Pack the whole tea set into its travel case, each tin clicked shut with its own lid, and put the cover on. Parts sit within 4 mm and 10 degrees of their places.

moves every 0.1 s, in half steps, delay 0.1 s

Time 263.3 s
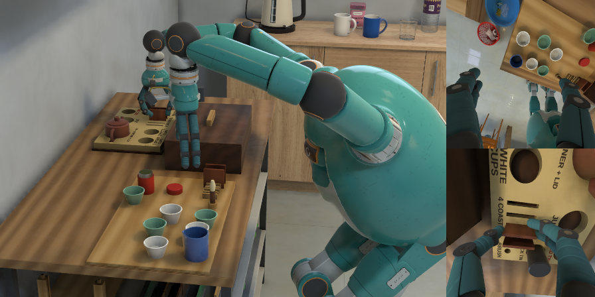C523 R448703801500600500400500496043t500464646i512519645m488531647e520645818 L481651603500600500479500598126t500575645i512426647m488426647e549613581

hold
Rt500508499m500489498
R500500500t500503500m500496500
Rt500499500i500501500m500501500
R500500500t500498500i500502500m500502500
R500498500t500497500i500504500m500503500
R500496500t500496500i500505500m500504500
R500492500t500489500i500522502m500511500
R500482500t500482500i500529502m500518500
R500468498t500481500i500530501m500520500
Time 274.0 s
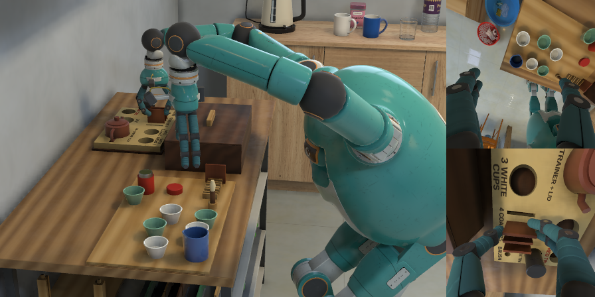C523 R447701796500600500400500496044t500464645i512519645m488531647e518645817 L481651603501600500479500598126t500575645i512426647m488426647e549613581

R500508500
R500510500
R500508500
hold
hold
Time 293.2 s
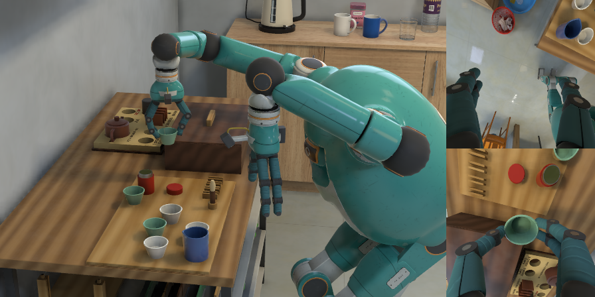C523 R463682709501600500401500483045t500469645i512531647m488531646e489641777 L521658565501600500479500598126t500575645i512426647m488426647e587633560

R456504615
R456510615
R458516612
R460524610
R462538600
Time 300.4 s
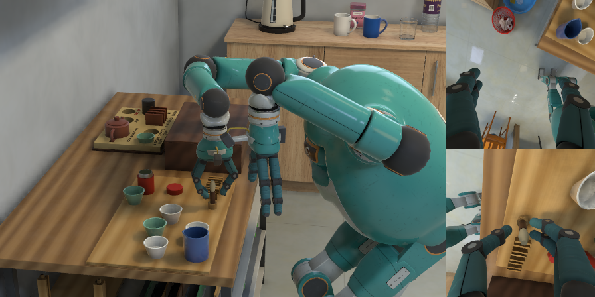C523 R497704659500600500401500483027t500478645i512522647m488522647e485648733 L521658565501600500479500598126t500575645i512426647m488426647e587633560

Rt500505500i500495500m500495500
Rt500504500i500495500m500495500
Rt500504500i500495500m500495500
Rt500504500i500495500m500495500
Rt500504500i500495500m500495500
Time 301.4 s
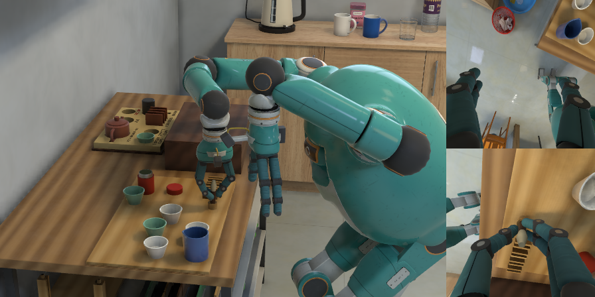C523 R497705659500600500401500483005t500488646i512510647m488510647e485649733 L521658565501600500479500598126t500575645i512426647m488426647e587633560

R498442511500506500500t500509496i500494497m500493497
R494426523500514500500
R487422553500518500500t500508497i500494498
R482428584500522498500
R475446606500524498500e501468605
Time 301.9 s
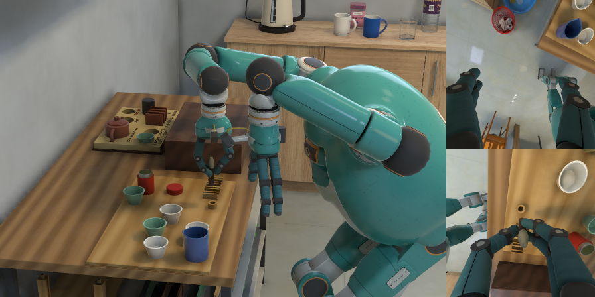C523 R495689665499600500400499492002t500490645i512509646m488509646e486640739 L521658565501600500479500598126t500575645i512426647m488426647e587633560

R471464616500522500500
R469478621500522500500
R470488623502524500500
R471492620502524500500
R469498621502522500500
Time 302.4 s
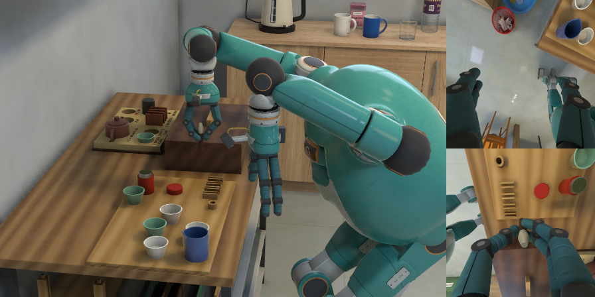C523 R487679697499600499401499514002t500490645i512509646m488509646e488636770 L521658565501600500479500598126t500575645i512426647m488426647e587633560

R469500621502522500500
R470500623500524500500e560500604
R469500621500524500500e566496594
R470500623502522500500
R470500623502522500500
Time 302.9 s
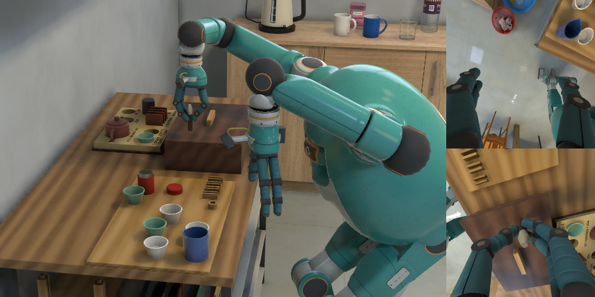C523 R479679730499600499407500536002t500490645i512509646m488509646e502637799 L521658565501600500479500598126t500575645i512426647m488426647e587633560

R470500625500524500500
R470500623500524500500
R471500620502524500500
R471500620502522500500
R469500621502522500500
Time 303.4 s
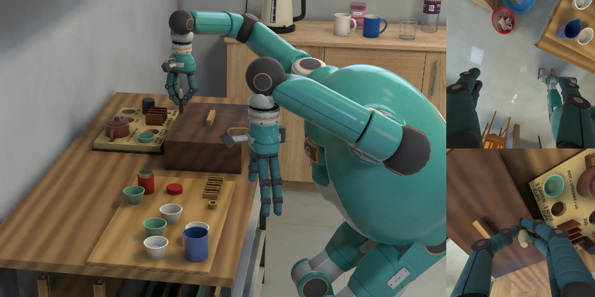C523 R470679767500600499418500558002t500490645i512509646m488509646e524638818 L521658565501600500479500598126t500575645i512426647m488426647e587633560

R469504621502524500500
R471510620500524500500
R472516622500522502500
R473524616502522502500
R475538604502522500500
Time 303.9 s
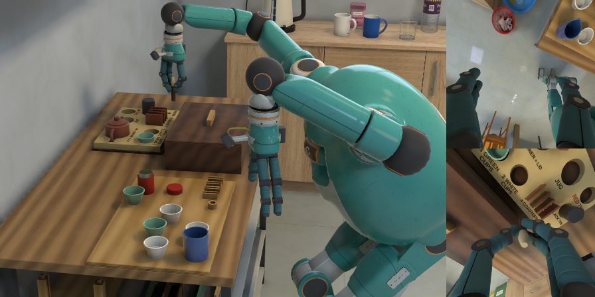C523 R462681797500600499431501573002t500490645i512509646m488509646e531637822 L521658565501600500479500598126t500575645i512426647m488426647e587633560

R476550589502520500500
R484556560502516502500
R491556534500512502500
R496542515500508502500
R499526504500506500500
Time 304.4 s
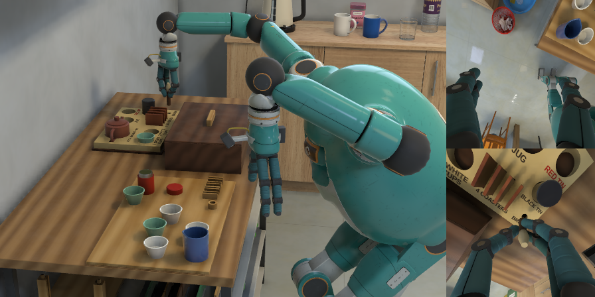C523 R456695818500600499445500584002t500490645i512509646m488509646e531639823 L521658565501600500479500598126t500575645i512426647m488426647e587633560

R500512500
hold
hold
R500500498
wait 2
R498500498
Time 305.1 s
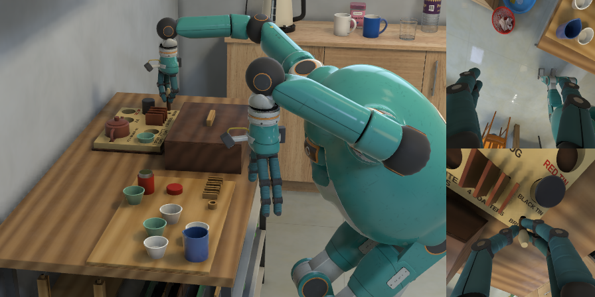C523 R456698818500600499447500585002t500490645i512509646m488509646e531640823 L521658565501600500479500598126t500575645i512426647m488426647e587633560

hold
R500500498
hold
hold
R500502502502500502500
R501504504
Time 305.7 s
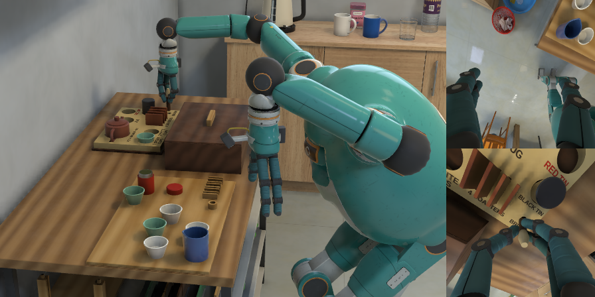C523 R456698818500600500447500585002t500490645i512509646m488509646e531640823 L521658565501600500479500598126t500575645i512426647m488426647e587633560

R503508504502500502500
R503510504502500502500
R500510502
R500510500502500500500
R500510500
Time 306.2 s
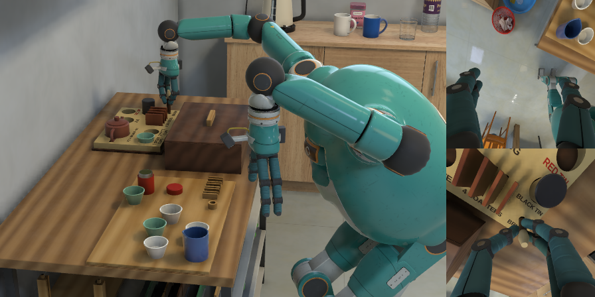C523 R456700819498600502447498585002t500490645i512509646m488509646e532639823 L521658565501600500479500598126t500575645i512426647m488426647e587633560

R500510500
R500510500
R500510500
R500510500
R500510500
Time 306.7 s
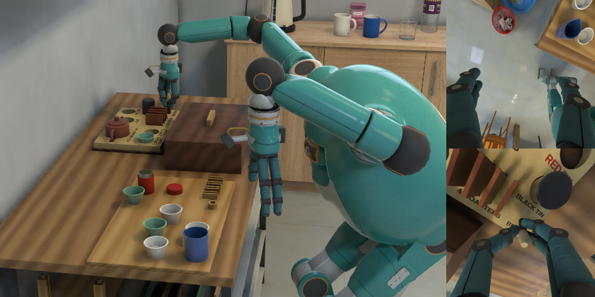C523 R457703819499600502447497585002t500490645i512509646m488509646e532640823 L521658565501600500479500598126t500575645i512426647m488426647e587633560

R500510500
R500510500
R500508500
hold
hold
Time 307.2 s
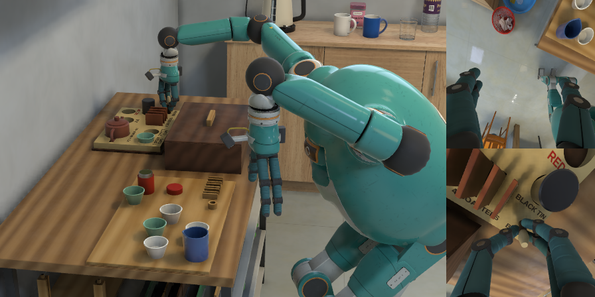C523 R457705819498600502447497585002t500490645i512509646m488509646e531640823 L521658565501600500479500598126t500575645i512426647m488426647e587633560

Rt500505498i500495498m500495498
R500500500t500500499i500500499m500501499
Rt500493500i500506500m500507500
R498498500t500492500i500508500m500509500
R498496500t500492501i500508501m500508501
R500492500t500496501
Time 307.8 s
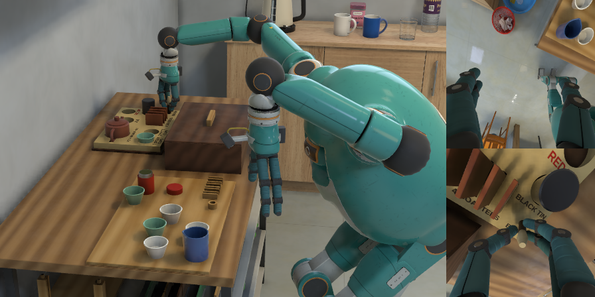C523 R456705819499600502447498585014t500484645i512515646m488515646e531640823 L521658565501600500479500598126t500575645i512426647m488426647e587633560

R500484500i500502500m500501500
R500472500
R500456500
R500442500
R502442500
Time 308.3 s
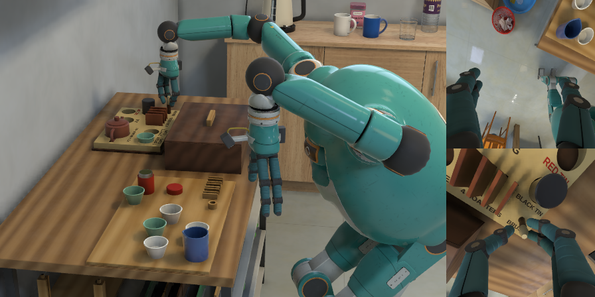C523 R456699819498600502447497585020t500481646i512518647m488517646e532639823 L521658565501600500479500598126t500575645i512426647m488426647e587633560

R502450500
R500464500
R500480500
R500492500
hold
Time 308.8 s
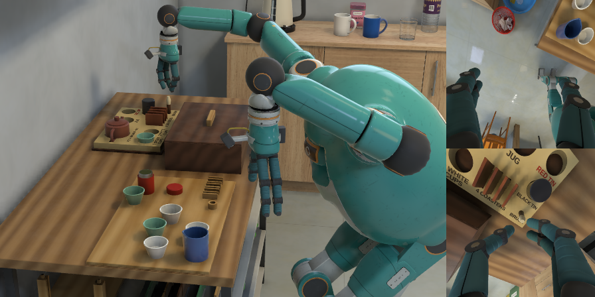C523 R457687819498600502447497585020t500481646i512518647m488517646e531638822 L521658565501600500479500598126t500575645i512426647m488426647e587633560

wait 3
R500500500
hold
hold
B500501500
B501505500
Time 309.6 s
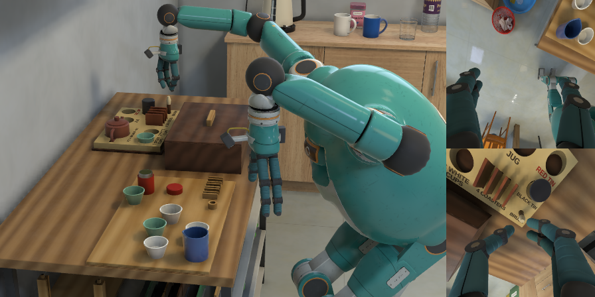C523 R457687819498600502447497585020t500481646i512518647m488517646e531638822 L521658565501600500479500598126t500575645i512426647m488426647e587633560

B503511500
R500498498 B504516500
B505521500
B505525500
B506529500
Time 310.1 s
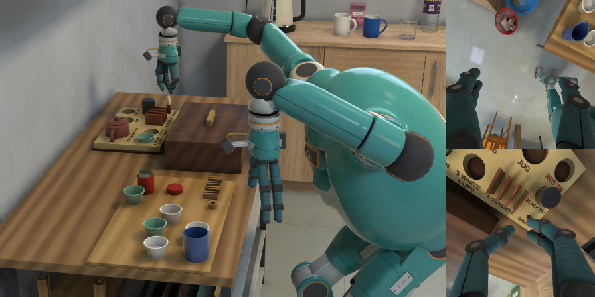C523 R456687811498600502447497585020t500481646i512518647m488517646e531638815 L521658557501600500479500598126t500575645i512426647m488426647e587633553

B507532500
B508534500
B508535500
B508535501
B507535501
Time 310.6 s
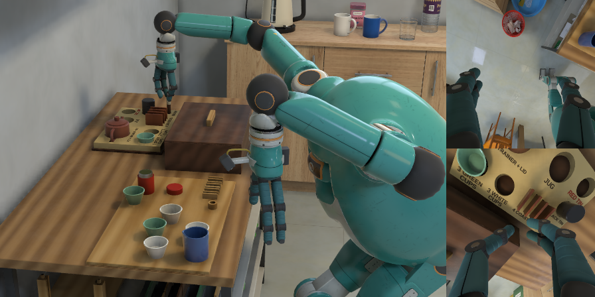C523 R456686792498600502447497585020t500481646i512518647m488517646e531638797 L521658538501600500479500598126t500575645i512426647m488426647e587633535

B507534500
B507532500
B507529500
B506525500
B505521500
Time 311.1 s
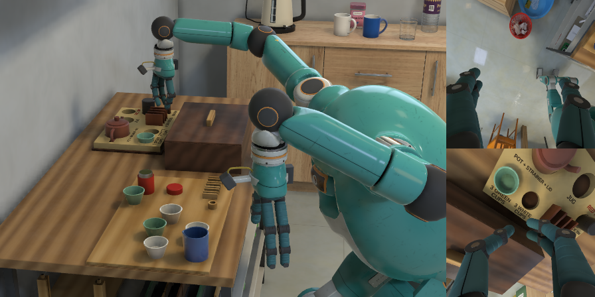C523 R456686773498600502447497585020t500481646i512518647m488517646e531638778 L521658520501600500478500598126t500575645i512426647m488426647e587633516

B504516500
B502511500
B501506500
hold
hold
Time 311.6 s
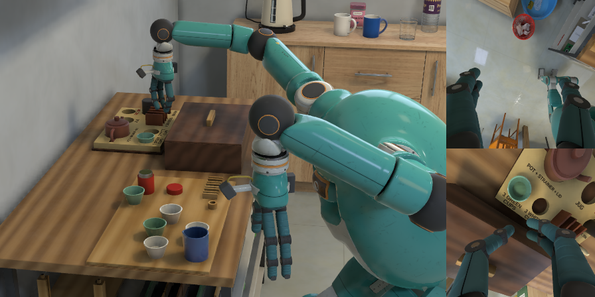C523 R456686766498600502447497585020t500481646i512518647m488517646e531638770 L521658513501600500478500598126t500575645i512426647m488426647e587633508

hold
hold
hold
R497500484t500492500i500508500m500509500
R496500464500498500500t500483500i500517500m500517500
R494500438500494500500t500477500i500523500m500524500
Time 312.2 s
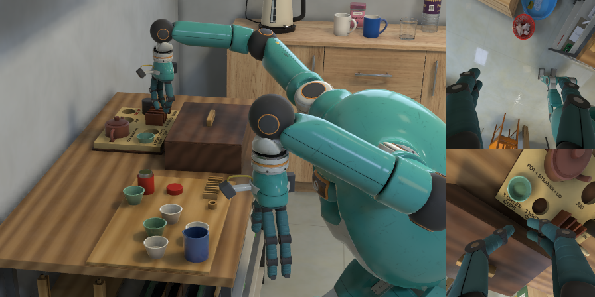C523 R456686765498600502447497585023t500479646i512519647m488519646e530639770 L521658513501600500478500598126t500575645i512426647m488426647e587633508

R490500418500494500500i500518500
R487500397500492498500
R486500381498492498500
R485500373498492500500
R485500373498492500500
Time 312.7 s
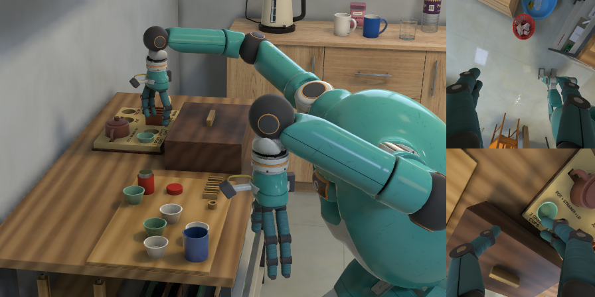C523 R453686741499600502441498581068t500457646i512542647m488542646e522641767 L521658513501600500478500598126t500575645i512426647m488426647e587633508

R485500373498490498500e438508456
R487500372500490498500e435510448
R487500372500492500500e433512440
R485506373498492500500e434510432
R485508375498490498500
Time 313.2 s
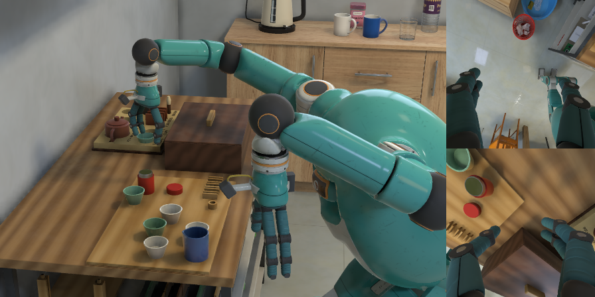C523 R450686706499600502435498576069t500457646i512542647m488542646e505644753 L521658513501600500478500598126t500575645i512426647m488426647e587633508

R486512379498490498500
R487522387498492500500
R489530398498492500500
R492540426500494500500
R494546452500496500500
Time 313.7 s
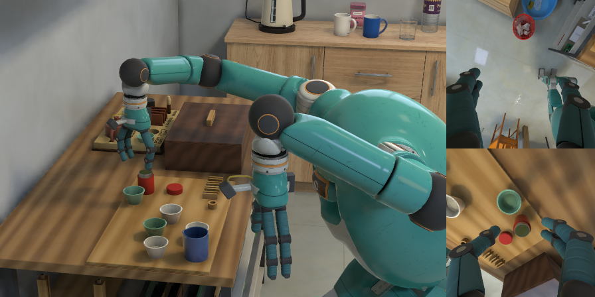C523 R446692672500600500428500569069t500457646i512542647m488542646e488650729 L521658513501600500478500598126t500575645i512426647m488426647e587633508

R498540476498496500500
R499526492
R500514500
hold
hold
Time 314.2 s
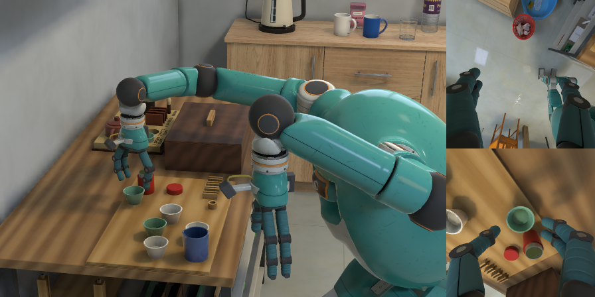C523 R446700667500600500427500568069t500457646i512542647m488542646e487653728 L521658513501600500478500598126t500575645i512426647m488426647e587633508

hold
hold
hold
R500498502
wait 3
R497506496t500502500i500498500m500498500
R496514490t500506500i500496500m500495500
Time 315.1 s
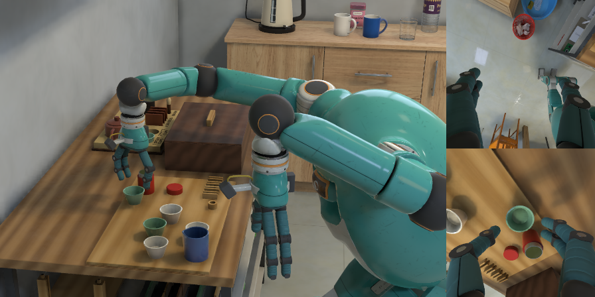C523 R446700667500600500427500568069t500457646i512542647m488542646e488653728 L521658513501600500478500598126t500575645i512426647m488426647e587633508

R496522490t500502500i500499500m500498500
R497526494t500505500i500496500m500496500
R500524498t500499500i500500499m500501500
R500514498i500501500m500501500e500498500
R500506500i500501500m500501500
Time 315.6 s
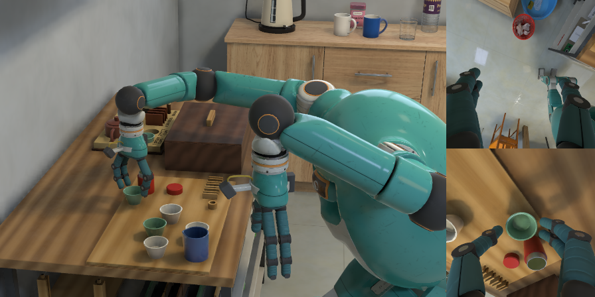C523 R445705666500600500427500568060t500461646i512539647m488539646e487656727 L521658513501600500478500598126t500575645i512426647m488426647e587633508

hold
Rt500499500
hold
Rt500504500i500496500m500496500
R500504498t500505500i500495500m500495500
R498508498502500500500t500505500i500495500m500495500
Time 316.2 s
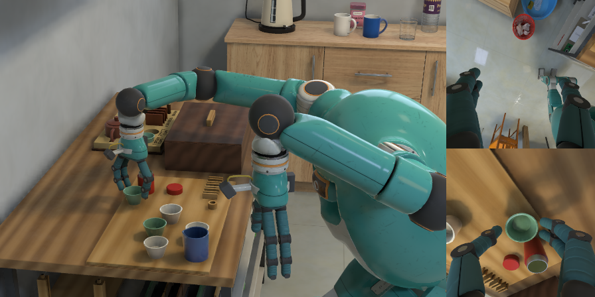C523 R445706666500600500427500568060t500461646i512538647m488538646e487655727 L521658513501600500478500598126t500575645i512426647m488426647e587633508

R498508500t500505500i500495500m500495500
Rt500505500i500495500m500495500
Rt500505500i500495500m500495500
Rt500505500i500495500m500495500
Rt500501500i500499500m500499500
Rt500505499i500497500m500497500
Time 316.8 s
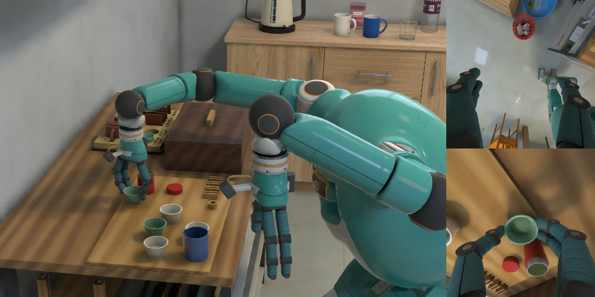C523 R445707666500600501427500568048t500467646i512532647m488532647e487655726 L521658513501600500478500598126t500575645i512426647m488426647e587633508

Rt500509498i500495499m500494499
R500496500t500511497i500493498m500492498
R500482500i500492498
R500464500t500511497i500491498m500491498
R500442502t500510498
R502424510
